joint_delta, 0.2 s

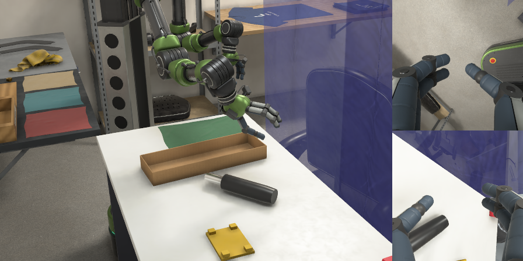R joints 49 38 69 24 -108 -29, 618 -631 975, 81 7 -59, 57 -36 74, 70, tips 0 -44 145, 12 42 146, -12 43 147. L joints -28 -10 124 17 -112 101, 362 102 868, 18 38 -91, -37 -83 -42, 22, tips 0 20 145, 12 -19 147, -12 -19 147. Torso joints 626. Base. Camera 830 -1997 1604, -28 87 -42, 96 28 -5

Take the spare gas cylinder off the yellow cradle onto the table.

R475522465279575233501t500500500i500500500m500500500 L500500500500500500501t500500500i500500499m500500499 B500500500
